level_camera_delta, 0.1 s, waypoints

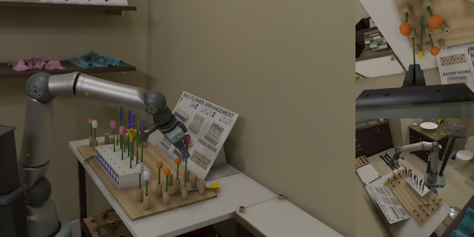R 48 484 1103, 49 85 20, -38 0 92, 3. Camera 670, 1 31 95, 100 -4 0

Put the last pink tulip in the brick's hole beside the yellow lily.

R477444510500500500497
